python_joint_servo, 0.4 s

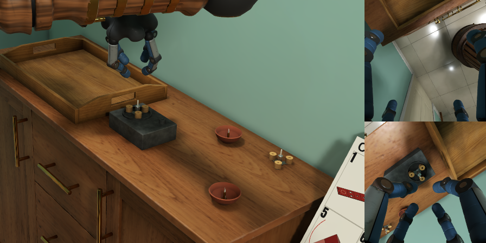R joints 24 91 -98 106 -108 71 -104, 694 58 195, 30 15 -94, 94 15 32, 48, tips 0 -34 179, 34 0 179, 0 34 179, -34 0 179. L joints -17 102 81 119 -103 -94 3, 476 556 364, 5 -3 -100, 26 -96 4, 195, tips 0 110 179, 110 0 179, 0 -110 179, -110 0 179. Torso joints 393. Camera -202 -1023 758, 63 63 -45, 73 -68 7
right.servo_j([0.414, 1.592, -1.715, 1.848, -1.894, 1.244, -1.806])
right.gripper.move(0.048)
right.move_thumb(0.000, -0.034, 0.179)
right.move_index(0.034, 0.000, 0.179)
right.move_middle(0.000, 0.034, 0.179)
right.move_ring(-0.034, 0.000, 0.179)
left.servo_j([-0.297, 1.787, 1.407, 2.072, -1.792, -1.647, 0.044])
left.gripper.move(0.195)
left.move_thumb(0.000, 0.110, 0.179)
left.move_index(0.110, 0.000, 0.179)
left.move_middle(0.000, -0.110, 0.179)
left.move_ring(-0.110, 0.000, 0.179)
torso.move(0.393)

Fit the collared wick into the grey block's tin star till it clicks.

right.servo_j([0.542, 1.588, -1.741, 2.139, -2.219, 1.212, -1.561])
right.move_thumb(0.000, -0.035, 0.178)
right.move_ring(-0.033, 0.000, 0.178)
left.servo_j([-0.297, 1.785, 1.411, 2.071, -1.788, -1.645, 0.045])
torso.move(0.395)
